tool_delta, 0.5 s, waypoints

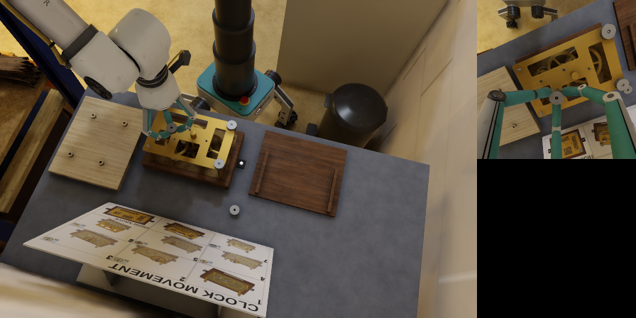R -153 748 384, 0 100 0, 37 0 -93, 18, tips 0 -15 198, 14 8 199, -14 8 199. Base. Camera 872, 0 93 38, 100 0 0

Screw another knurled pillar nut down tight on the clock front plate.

R496419510500500450485t500506499i490495497m511494496 B500500500
